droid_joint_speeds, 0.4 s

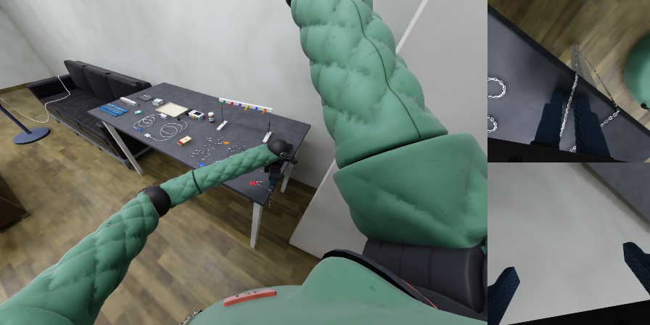R joints 116 6 70 26 101 91 146, 1028 -596 748, 47 -17 -87, 4 99 -17, 110. L joints 57 -5 -81 92 -124 101 -26, 558 -337 12, 0 0 -100, -90 44 0, 14. Torso joints 689. Camera 142 -33 650, 66 -24 -71, -35 -94 0

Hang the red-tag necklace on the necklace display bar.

[0.00, 0.00, 0.00, 0.00, 0.00, 0.00, 0.00, 0.00, 0.01, 0.00, 0.00, 0.00, 0.01, 0.01, 0.00, 1.00, 0.000]
